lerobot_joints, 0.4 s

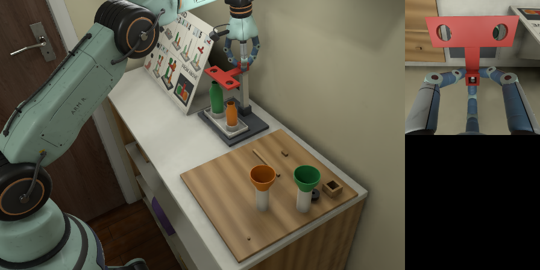R joints -16 45 40 -3 85 -45, 617 170 198, 0 0 -100, 49 87 0, 24, tips 0 -21 146, 19 10 146, -16 9 145. Torso joints 213. Base. Camera 115 -603 714, 31 70 -65, 87 -48 -11
{"j1.pos": -15.6, "j2.pos": 45.1, "j3.pos": 39.9, "j4.pos": -2.8, "j5.pos": 85.3, "j6.pos": -45.0, "grip.pos": 17, "thumb_x.pos": 0.0, "thumb_y.pos": -21.2, "thumb_z.pos": 145.7, "index_x.pos": 18.5, "index_y.pos": 10.3, "index_z.pos": 146.0, "middle_x.pos": -15.7, "middle_y.pos": 8.7, "middle_z.pos": 145.0, "t1.pos": 212.7, "forward.pos": 0.0, "left.pos": 0.0, "turn_left.pos": 0.0}

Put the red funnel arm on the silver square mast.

{"j1.pos": -15.5, "j2.pos": 44.9, "j3.pos": 42.5, "j4.pos": -2.8, "j5.pos": 82.8, "j6.pos": -44.9, "grip.pos": 7, "thumb_x.pos": 0.0, "thumb_y.pos": -11.3, "thumb_z.pos": 141.4, "index_x.pos": 6.9, "index_y.pos": -0.1, "index_z.pos": 139.4, "middle_x.pos": -8.7, "middle_y.pos": 4.8, "middle_z.pos": 141.9, "t1.pos": 212.7, "forward.pos": 0.0, "left.pos": 0.0, "turn_left.pos": 0.0}
